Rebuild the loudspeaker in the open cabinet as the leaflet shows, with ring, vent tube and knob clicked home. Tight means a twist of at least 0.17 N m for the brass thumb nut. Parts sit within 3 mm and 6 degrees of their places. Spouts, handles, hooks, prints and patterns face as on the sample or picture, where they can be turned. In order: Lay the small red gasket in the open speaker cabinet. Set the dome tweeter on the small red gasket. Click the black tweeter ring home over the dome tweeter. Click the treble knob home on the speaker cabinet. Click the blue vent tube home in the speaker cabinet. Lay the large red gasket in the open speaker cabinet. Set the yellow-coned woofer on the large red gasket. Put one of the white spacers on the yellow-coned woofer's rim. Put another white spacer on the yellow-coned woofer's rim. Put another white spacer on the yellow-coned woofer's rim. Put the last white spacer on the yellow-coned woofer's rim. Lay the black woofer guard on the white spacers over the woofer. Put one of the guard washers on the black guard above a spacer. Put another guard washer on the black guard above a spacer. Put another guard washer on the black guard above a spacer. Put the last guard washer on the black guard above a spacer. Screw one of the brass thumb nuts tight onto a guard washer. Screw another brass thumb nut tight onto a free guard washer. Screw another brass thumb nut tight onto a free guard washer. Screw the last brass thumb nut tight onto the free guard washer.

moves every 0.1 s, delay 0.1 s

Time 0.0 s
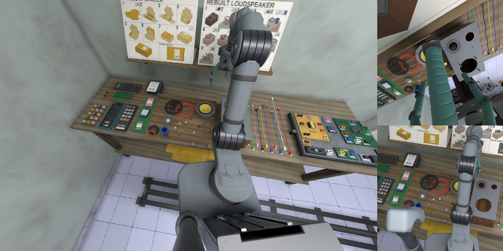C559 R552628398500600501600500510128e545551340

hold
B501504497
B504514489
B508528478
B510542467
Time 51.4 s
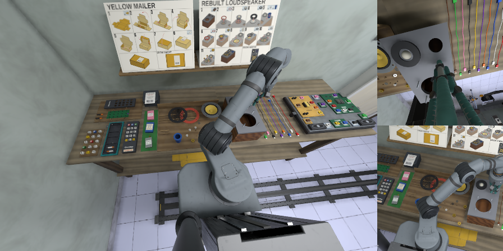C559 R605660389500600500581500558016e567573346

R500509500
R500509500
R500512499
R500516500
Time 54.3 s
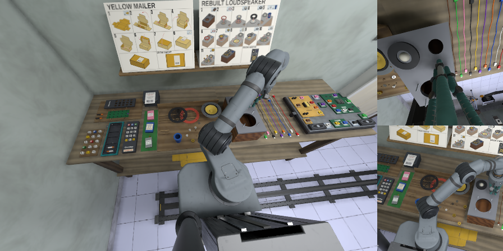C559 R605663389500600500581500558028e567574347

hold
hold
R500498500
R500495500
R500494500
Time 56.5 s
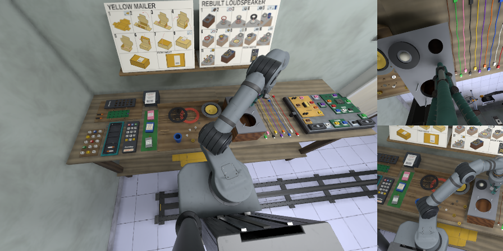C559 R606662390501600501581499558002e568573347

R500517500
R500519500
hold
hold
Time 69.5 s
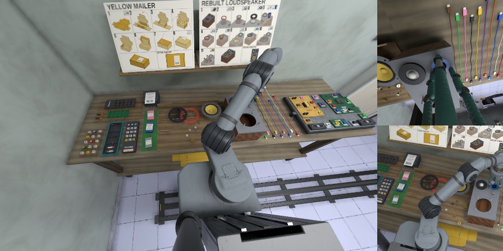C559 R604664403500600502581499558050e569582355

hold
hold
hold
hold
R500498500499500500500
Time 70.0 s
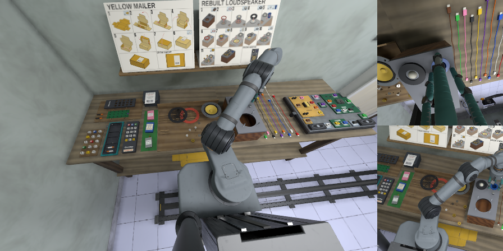C559 R604664403500600502581499558060e569582355

R500495500
R500495500499500500500
R500496500498500500500
R500497500
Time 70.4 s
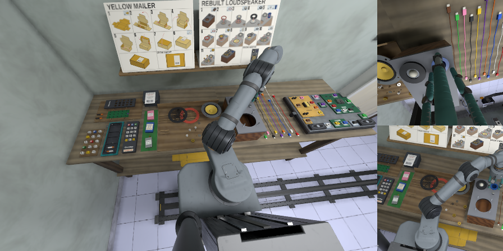C559 R604662403500600500581500558060e569581356

hold
hold
R500500500500500500470
hold
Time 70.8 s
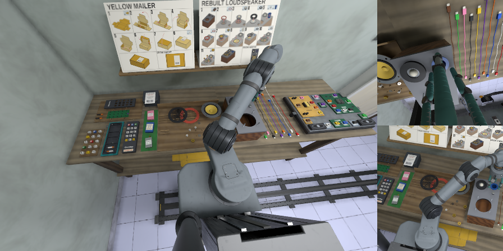C559 R603662403500600500581500558059e569581356

hold
hold
hold
hold
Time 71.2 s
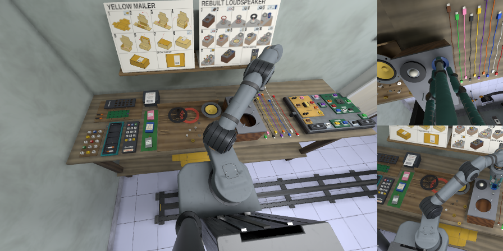C559 R604662403500600499581500558030e569581356

hold
R500503500
R500506500
R500508499
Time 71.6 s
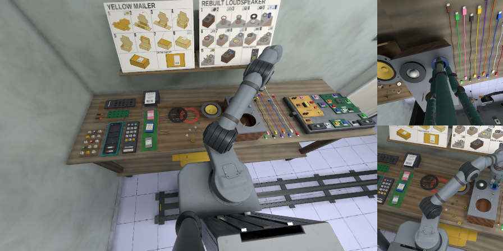C559 R604663403500600500581500558030e569582356

R500509499
R500511500
R500514500
R500517500499500501500
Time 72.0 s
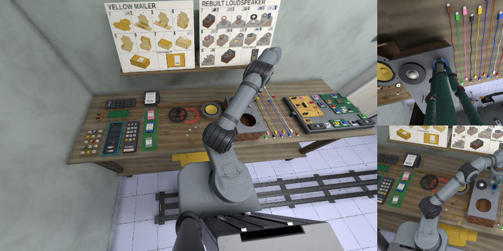C559 R604664404501600501581499558030e570582357

R500519500
R500519500
hold
hold
R500512500
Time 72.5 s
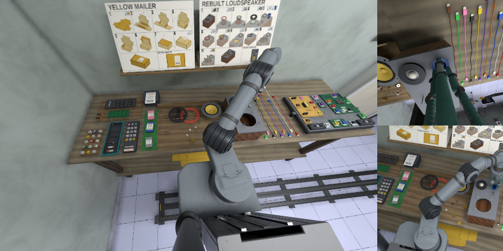C559 R604664404500600501581499558030e570582357

R500504500
R499490500e497495497
R496476499e495490496
R486469499500498500500
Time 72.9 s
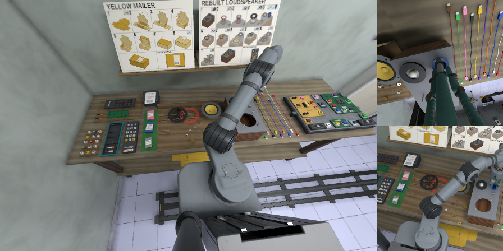C559 R603660402500600500581500558030e569580355

R474474498500495500530
R461484498500493500500
R451492498500492500500
R446497497499491500500
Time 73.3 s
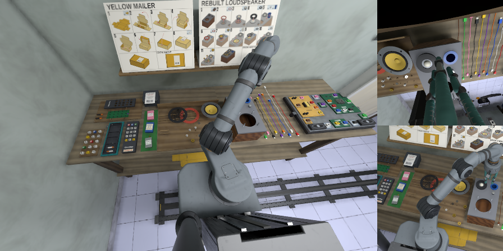C559 R587652402500600501575500566044e557572352

R445501496499491500500
R445505496499491500500e461494492
R445508497499491500500
R446510497500491500500
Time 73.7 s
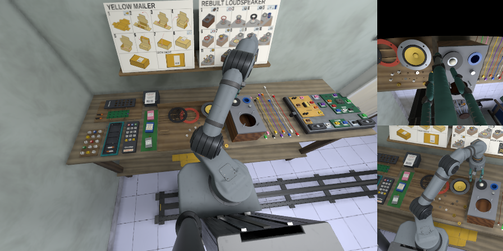C559 R566653401500600500567500574060e544569349

R447511497500491500500
R448512496500491500500
R447514497500491500500
R447516497500491500500
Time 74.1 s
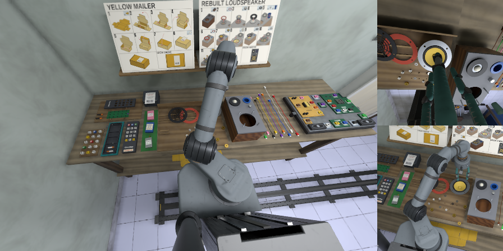C559 R541659399501600500555499584060e526567345

R448518497499491501500e471507497
R449520497499491501500e471511497
R451523497500492500500
R454528497500493500500
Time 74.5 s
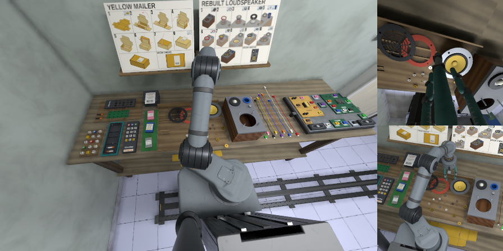C559 R518668398500600500543500590060e513572344

R461531497500494500500
R474533499501495501500
R486532499501497501500
R496525499
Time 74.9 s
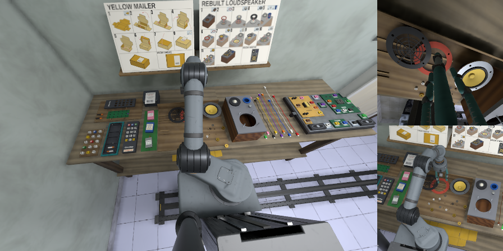C559 R506682397500600500537500593060e506579346

R499516500
R500507500
hold
hold
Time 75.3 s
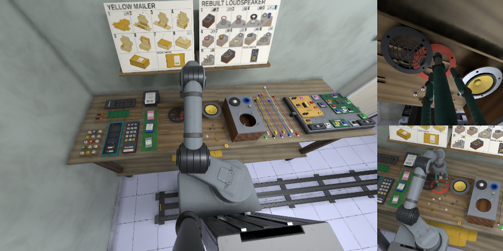C559 R506686397500600500537500593060e506581347

R501500500
hold
hold
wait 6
R499506501
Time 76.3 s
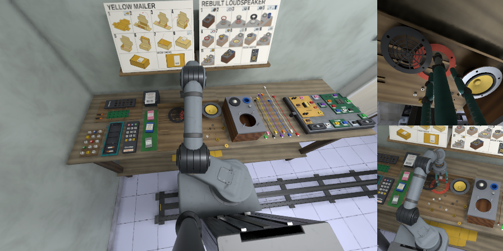C559 R506686397500600500537500593060e506581347

R498513501
R498516501
R499514501
R499511500
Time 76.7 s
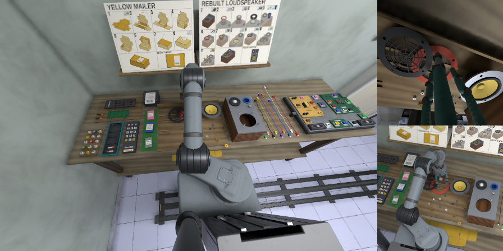C559 R505692397500600500537500593060e506585349

R500508500
R500504500
hold
hold
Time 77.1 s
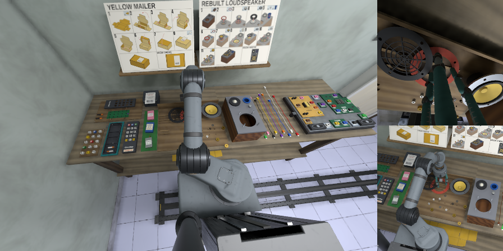C559 R505694397500600500537500593060e506586350

R500501500
R500502500
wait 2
R499500500
R497499500
R494499498
R492499496500502500500
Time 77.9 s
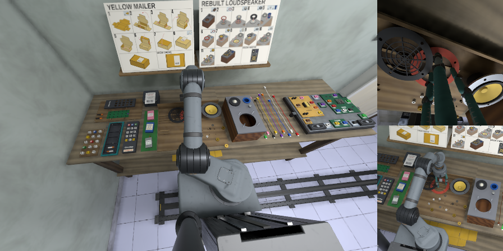C559 R504694397500600500537500593060e505586349

R491500495500504500500
R491500494500505500500
R490500493500505500500
R490500493500505500500
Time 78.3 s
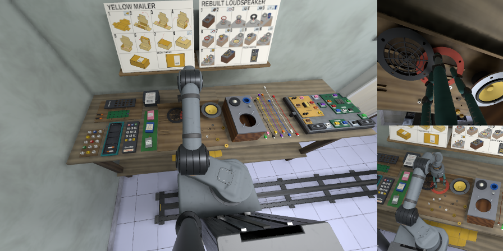C559 R500694395500600500542500591060e502585347

R490500493500505500500
R490500493500505500500
R490500493500505500500e493501492
R489500493500505500500
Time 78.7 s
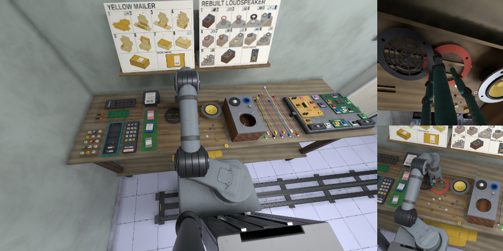C559 R496694392500600500549500587060e499585344

R490500493500505500500
R490500494500505500500
R490500495499504500500
R491500495499503500500
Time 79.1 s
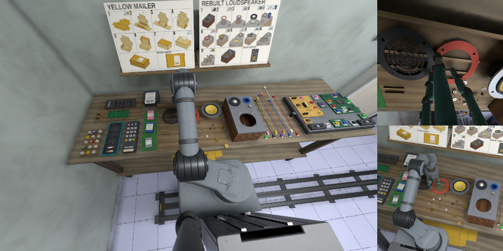C559 R492694389500600500556500583060e496584342

R492500496500502500500
R494500497
R496500498500501500500
hold
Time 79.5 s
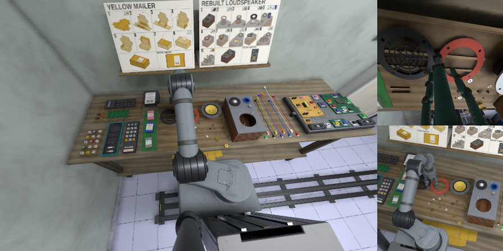C559 R489694387500600500558500582060e495584341

R500500500
hold
R501499500
R504496501
R509493502500498500506
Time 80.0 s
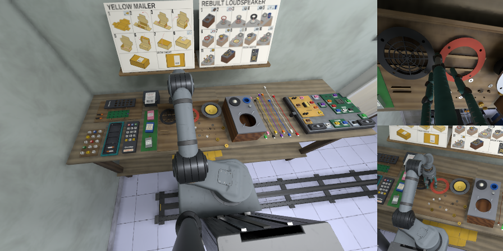C559 R489693387500600500558500581060e495584341

R517492505500495500500
R523493508500492500500
R526495509500490500500
R525496509500490500500
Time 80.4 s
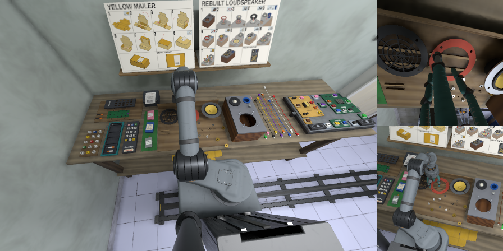C559 R496690390500600500551500586066e501581343

R519497507500492500500
R511497504500495500500
R504499502
hold
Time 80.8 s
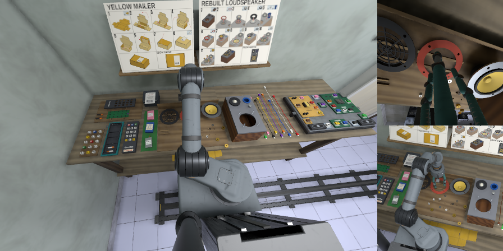C559 R503689392500600500541500591066e504581345

R500500500
hold
hold
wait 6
R500503500500498500503
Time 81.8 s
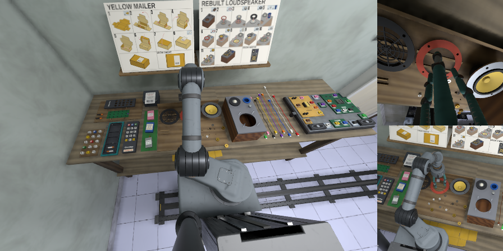C559 R504689392500600500542500591066e504581345

R500507500500496500500
R499511500500496500500
R499512500
R500510500500499500500
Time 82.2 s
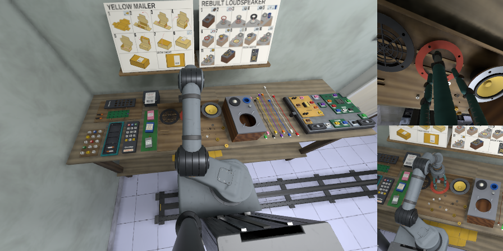C559 R503693392500600500537500593069e504583346

R500508500500499500517
hold
hold
hold
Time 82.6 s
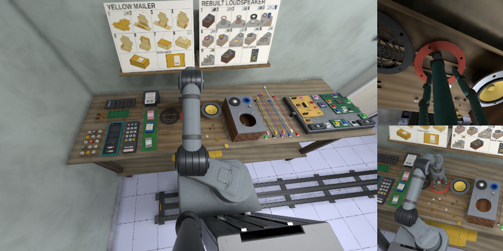C559 R503695392500600500536500593084e504584347

hold
hold
R500494500e499500495
R500485500e500493495
R501471499e501482493
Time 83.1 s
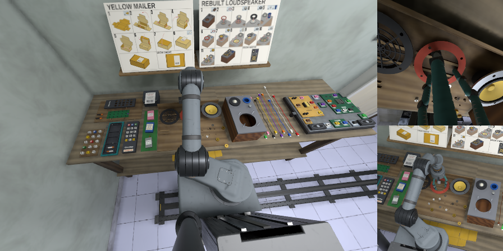C559 R503694392500600500536500593084e504583345

R503460499e502475490
R511453497e506473486
R521453493
R531458490
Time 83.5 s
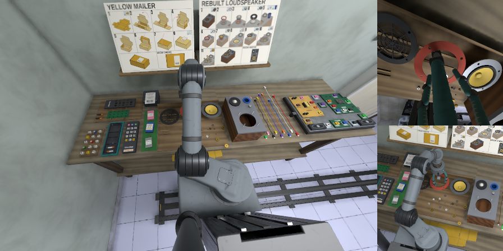C559 R507676391500600501536499593084e507571339

R539465488
R545470486
R547474485
R548477484
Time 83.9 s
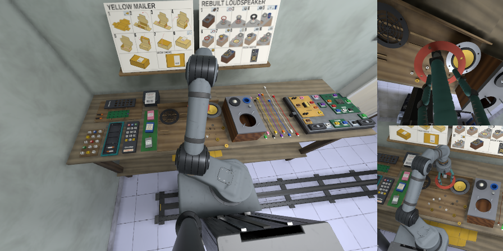C559 R523661386500600501536499593084e516561332

R549480484
R551483484
R551485483
R551486483
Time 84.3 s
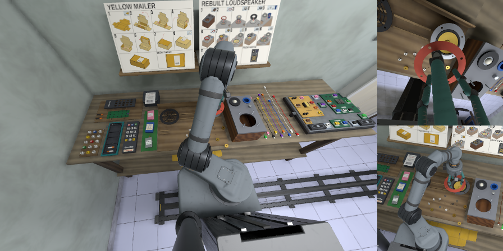C559 R545652379500600501536499593084e526556327

R551488483
R552490483e525501497
R552492483
R552495483
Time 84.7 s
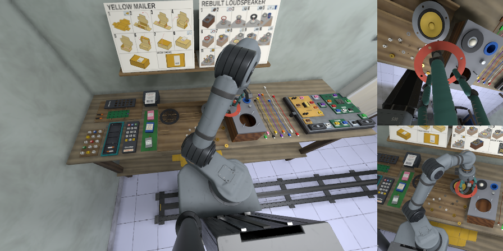C559 R567647371500600500536500593084e537555325

R552499483
R549505484
R543510486500501500500
R529515491
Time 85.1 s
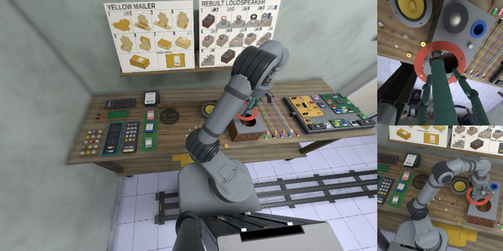C559 R589648364500600500536500593084e550557326

R517517495
R507514498
R502510499
R500508500
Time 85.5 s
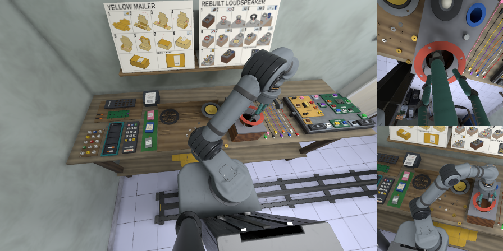C559 R596654362500600500537500593084e554559327

R500507500
R500504500
hold
hold
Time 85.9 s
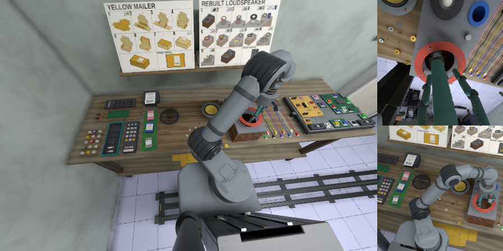C559 R596657362500600500537500593084e554560327

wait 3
R500501500
R500503500
R500505500
R500506500
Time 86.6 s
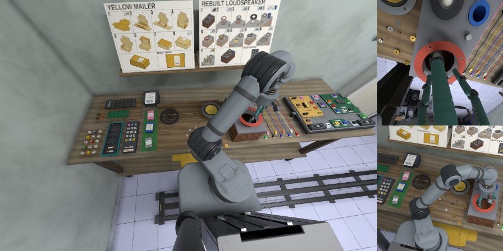C559 R596658362500600500537500593084e555561328

R500506500
R500505500
R500505500
R500505500
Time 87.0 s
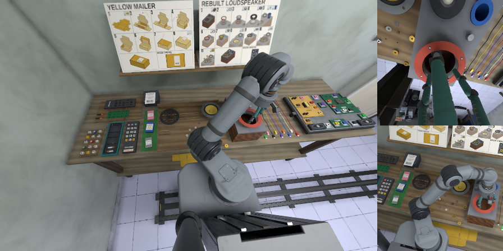C559 R596660362500600500537500593084e555562328

R500506500
R500506500
R500505500
R500505500
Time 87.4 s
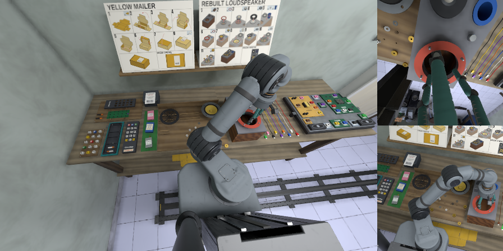C559 R596663362500600500537500593084e556563328

R500506500
R500506500
R500505500
R500505499
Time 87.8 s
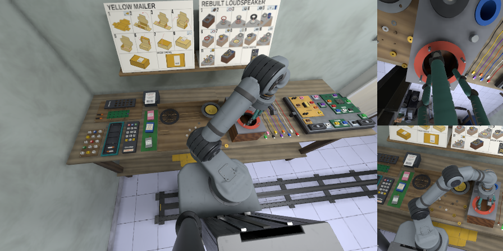C559 R596665362500600500537500593084e556563329

R500504499
hold
hold
hold
R500500501500500500490
